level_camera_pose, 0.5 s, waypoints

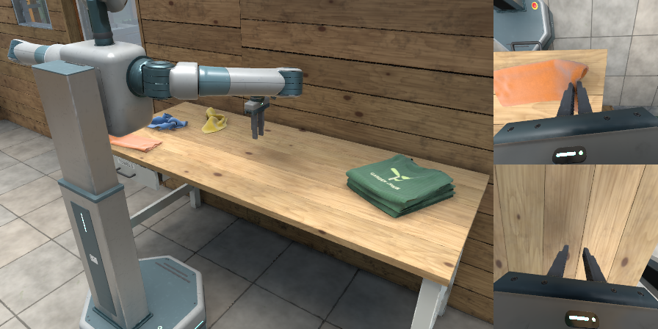R 30 721 1639, 0 100 0, -59 0 -80, 36. L -753 771 1933, 5 100 -2, -87 5 49, 8. Base. Camera 1648, -1 47 88, 100 3 0
R508680660500600500441500420036 L312693733505600498413505549008 B500500500

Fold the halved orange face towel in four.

R507680660500600500441500420036 L324683727486599508414484548005
